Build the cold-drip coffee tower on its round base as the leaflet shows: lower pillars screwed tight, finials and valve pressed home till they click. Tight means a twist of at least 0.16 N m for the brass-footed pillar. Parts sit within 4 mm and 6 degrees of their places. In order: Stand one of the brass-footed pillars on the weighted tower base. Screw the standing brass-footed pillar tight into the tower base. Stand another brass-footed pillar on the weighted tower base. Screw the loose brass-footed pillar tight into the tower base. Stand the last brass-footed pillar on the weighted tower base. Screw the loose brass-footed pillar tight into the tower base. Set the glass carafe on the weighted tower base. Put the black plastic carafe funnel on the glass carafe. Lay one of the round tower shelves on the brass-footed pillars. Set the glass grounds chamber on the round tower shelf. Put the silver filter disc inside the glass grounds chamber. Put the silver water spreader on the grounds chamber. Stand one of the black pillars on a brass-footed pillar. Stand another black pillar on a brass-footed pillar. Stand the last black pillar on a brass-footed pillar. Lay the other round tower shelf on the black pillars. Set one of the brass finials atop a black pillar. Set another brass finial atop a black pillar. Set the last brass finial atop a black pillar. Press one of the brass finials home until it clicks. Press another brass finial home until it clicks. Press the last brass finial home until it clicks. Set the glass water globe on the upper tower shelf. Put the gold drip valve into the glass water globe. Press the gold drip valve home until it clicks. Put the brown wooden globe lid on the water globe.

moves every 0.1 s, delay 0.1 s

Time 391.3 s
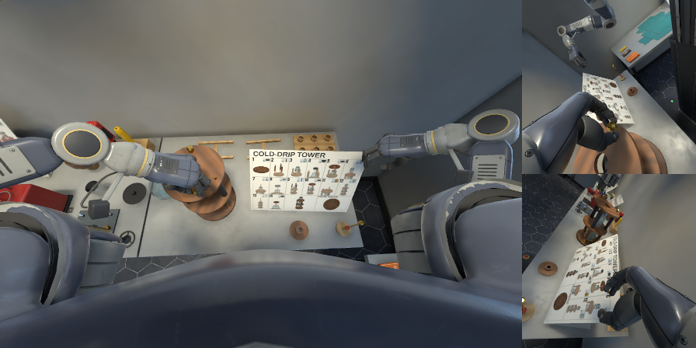C566 R589630315495600502405495529033t515523624i524570625m507570625r490540566l478539559e608605240 L462617294504600499400504495011t516469625i524443626m506442625r490457557l478459552e376537255 E497566

L519508532e509507546
L510512519e506509528
L503514507
L500510501
L499504500
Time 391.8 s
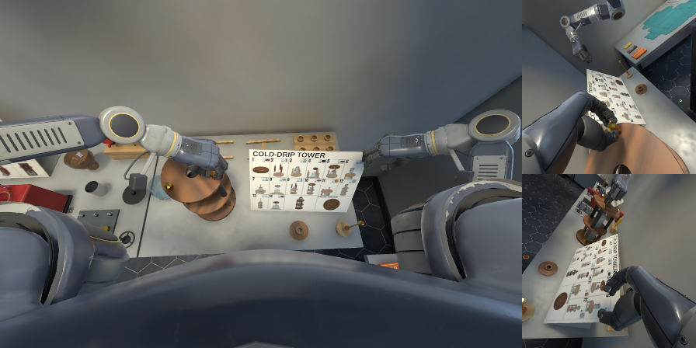C566 R589630315495600502405495529033t515523624i524570625m507570625r490540566l478539559e608605239 L468622304505600500400505495011t516469625i524443626m506442625r490457557l478459552e379540269 E497566

hold
hold
L500501500
L499502500
L499504499
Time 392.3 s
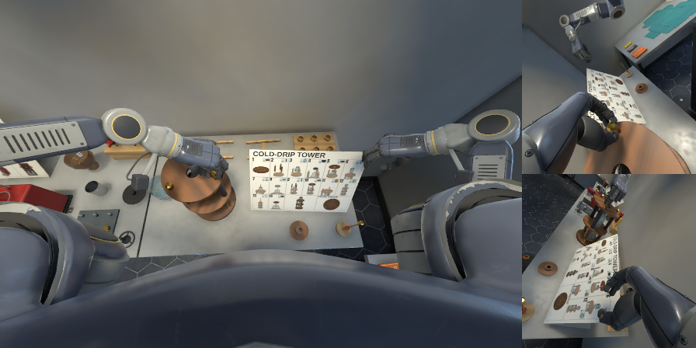C566 R589630315495600502405495529033t515523624i524570625m507570625r490540566l478539559e608605240 L468623304505600500400505495011t516469625i524443626m506442625r490457557l478459552e379542269 E497566

L499506498
L499506499
L499505500
L500505499
L500505499
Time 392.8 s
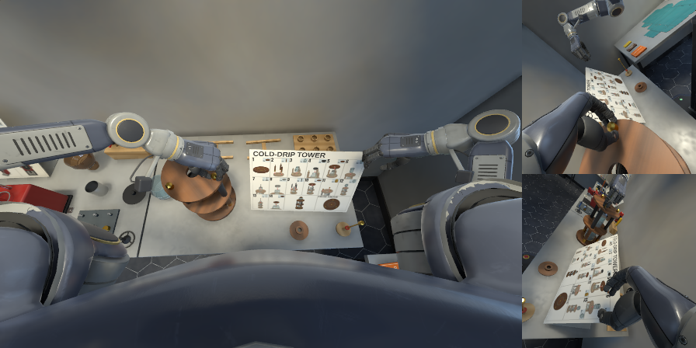C566 R589630315495600502405495529033t515523624i524570625m507570625r490540566l478539559e608605240 L468626304505600500400505495011t516469625i524443626m506442625r490457557l478459552e379544270 E497566

L500503499
hold
hold
Lt500495499i499504499m500501500
Lt501500500i500501500m500501500
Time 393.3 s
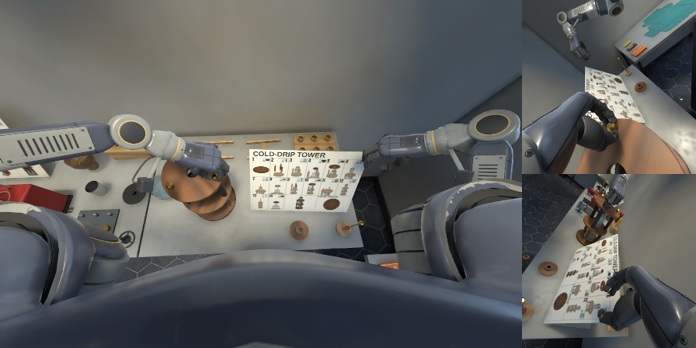C566 R589630315495600502405495529033t515523624i524570625m507570625r490540566l478539559e608605240 L468627305505600500400505495011t516469625i524443626m507442625r490457557l478459552e379544270 E497566

Lt500502500i500498500m500498500
Lt500503500i500497500m500497500
Lt500503500i500496500m500495500
Lt500507500i499489499m500492500r500500502l500500502
Lt499511499i499488499m500490500r500502504l500500503
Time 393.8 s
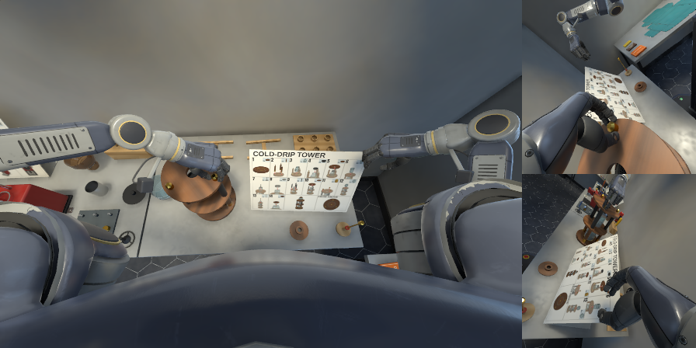C566 R589630315495600502405495529033t515523624i524570625m507570625r490540566l478539559e608605240 L468627305505600500400505495018t516472625i524439627m507438625r490457557l478459552e379544270 E497566

Lt499511499r500500504l500501503
Lt499508499i500496499r500502506l501502504
Lt500499500
Lt500495500i500501500l501501504
Lr500500502l501500502
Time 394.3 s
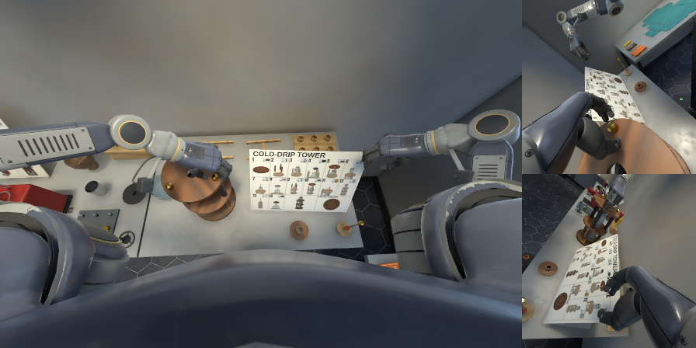C566 R589630315495600502405495529033t515523624i524570625m507570625r490540566l478539559e608605240 L468627305505600500400505495036t515481624i523429625m507429625r490460565l478461558e379544270 E497566

L499499499
Ll500500501
L500495499
L500489498
L500482498e500487495
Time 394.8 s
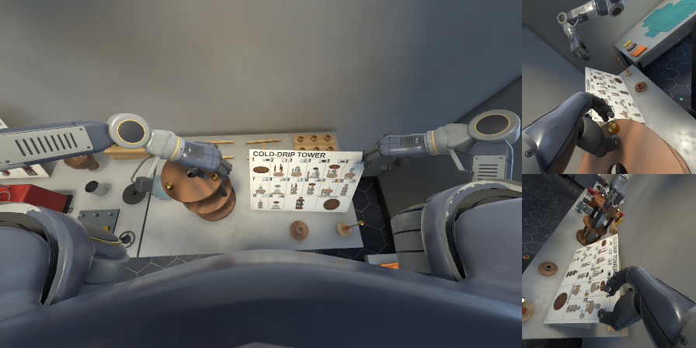C566 R589630315495600502405495529033t515523624i524570625m507570625r490540566l478539559e608605239 L467625304505600500400505495033t515478624i523429625m507429625r490460566l478461559e379543269 E497566

L500475499e500487492
L500474499e498496490
L500479498e497502491
L499486499
L499494499
